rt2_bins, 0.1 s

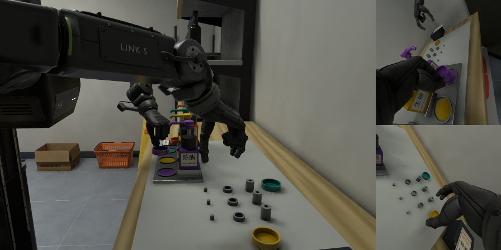R 501 -290 1034, 0 0 -100, 93 38 0, 59, tips 13 3 104, 20 75 105, 5 75 105, -8 33 55, -17 32 50. L 374 26 953, 6 -16 -98, -57 80 -17, 0, tips 14 -32 105, 15 -43 105, 5 -38 53, -9 -36 47, -18 -35 43. Base. Camera 379 -780 1217, 11 96 -24, 99 -11 0

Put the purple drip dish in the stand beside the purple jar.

0 128 128 128 128 128 128 66 128 128 128 128 128 128 128 128 128 128 128 128 128 128 128 127 122 119 127 128 125 255 128 128 128 128 128 128 128 128 128 128 128 128 128 128 128 128 128 128
